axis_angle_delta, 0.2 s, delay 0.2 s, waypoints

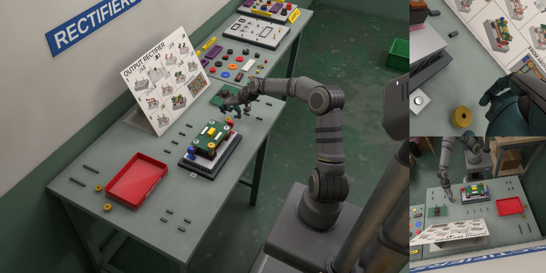R 523 -253 28, 0 0 -100, 100 1 0, 24, tips 13 14 90, 14 65 91, 5 36 62. Base. Camera 65 777 1032, 35 -62 -71, -87 -49 0

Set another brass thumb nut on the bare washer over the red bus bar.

position: 0.0 0.0 -0.2; gripper: 2.4; thumb: -0.1 0.0 0.0; index: 0.0 0.0 0.0; middle: 0.0 0.0 0.0
base: 0.0 0.0 0.0
